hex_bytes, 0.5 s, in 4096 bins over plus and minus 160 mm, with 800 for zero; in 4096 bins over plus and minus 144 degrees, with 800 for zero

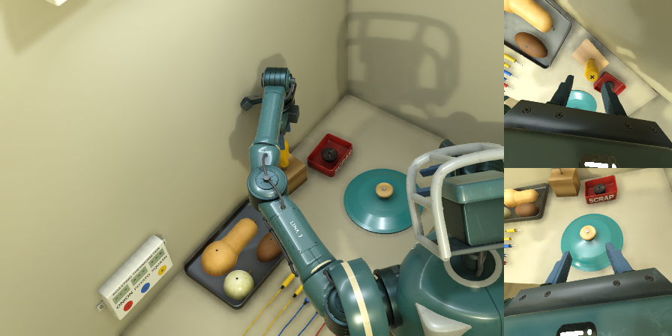R 276 1418 1024, -66 67 35, 48 1 88, 64. L -69 1328 1139, 0 100 0, 27 0 96, 52. Base. Camera 1552, -9 78 61, 99 11 0

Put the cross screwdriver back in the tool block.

8008008008008008006BD6BB6C96E380080080086C800800800
